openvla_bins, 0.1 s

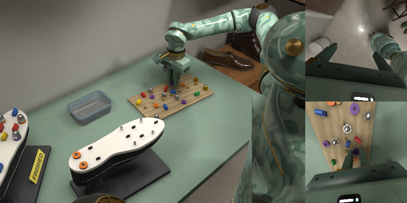R 82 -79 1232, -3 76 65, -73 -46 50, 19. L 32 451 224, -2 75 66, 23 -63 74, 110. Base. Camera 787, 2 -75 -66

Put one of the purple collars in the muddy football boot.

123 129 111 128 128 128 0 128 128 128 128 128 128 255 128 128 128
